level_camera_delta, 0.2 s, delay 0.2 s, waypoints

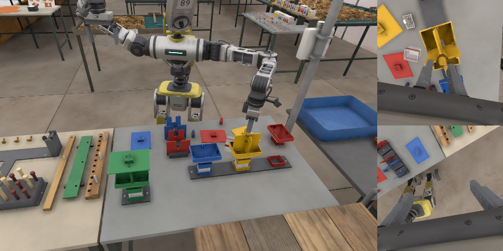R -378 334 1047, 0 100 0, -99 0 12, 110. L 281 597 764, 0 100 0, -34 0 -94, 28. Base. Camera 1651, 2 61 79, 100 -3 0

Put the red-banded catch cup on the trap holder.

R499500499498500500500 L480500560500500499500 B499500500
